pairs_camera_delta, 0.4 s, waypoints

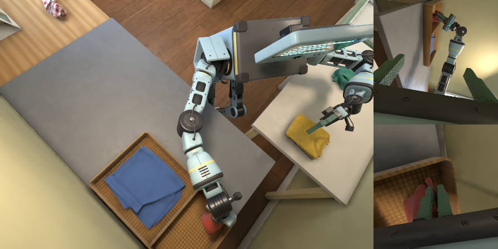R 150 389 894, 19 56 81, 73 47 -50, 8. L 583 14 964, -86 51 -8, -8 -29 -95, 110. Base. Camera 1041, 14 -34 -93

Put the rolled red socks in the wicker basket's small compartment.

R: position x=-36 y=-16 z=+34 rotation rx=+5.8 ry=-4.5 rz=+2.8 grip=-4 | L: position x=+0 y=+0 z=+0 rotation rx=+0.0 ry=+0.0 rz=+0.1 | base forward=+0 left=+0 turn_left=+0.0
